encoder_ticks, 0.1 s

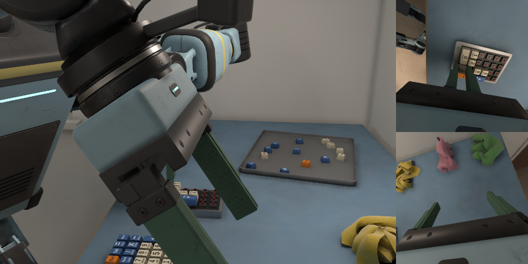R joints -24 146 61 80 -72 55 18, 690 -207 209, 52 22 -83, 39 -92 0, 110. L joints 135 42 -98 133 -83 84 -155, 367 149 43, 0 0 -100, 90 43 1, 18. Torso joints 341. Base. Camera 805 -443 363, -50 82 -28, 85 52 1
1776,3704,2746,2953,1234,2679,2251,110,3580,2530,932,3563,1107,3005,289,18,341,0,0,2048

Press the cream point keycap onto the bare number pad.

1776,3704,2746,2953,1234,2679,2251,110,3574,2529,928,3566,1097,3001,293,12,341,0,0,2048
